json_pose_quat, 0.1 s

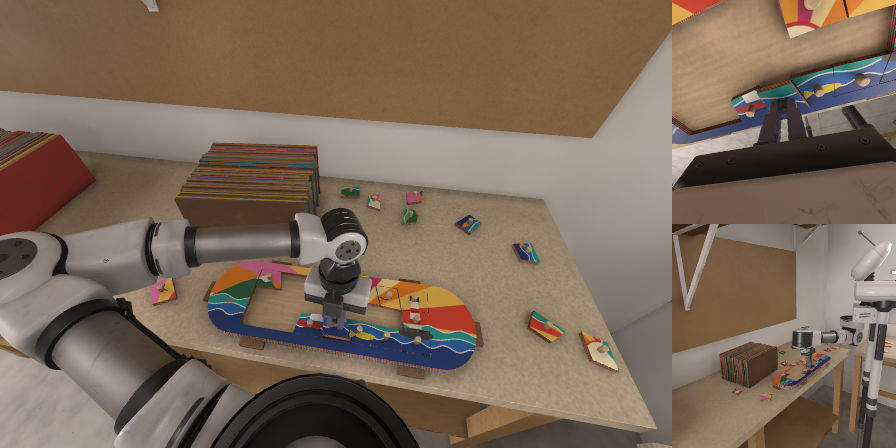R 487 -55 54, -15 7 -99, -42 -91 0, 10. Base. Head -10 47. Camera 249 -14 596, 67 -12 -73, -17 -98 0
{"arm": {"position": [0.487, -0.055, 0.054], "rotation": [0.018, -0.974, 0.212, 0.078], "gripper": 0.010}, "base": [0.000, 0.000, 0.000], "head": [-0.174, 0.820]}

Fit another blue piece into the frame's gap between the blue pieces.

{"arm": {"position": [0.487, -0.055, 0.050], "rotation": [0.018, -0.974, 0.211, 0.078], "gripper": 0.000}, "head": [-0.172, 0.820]}
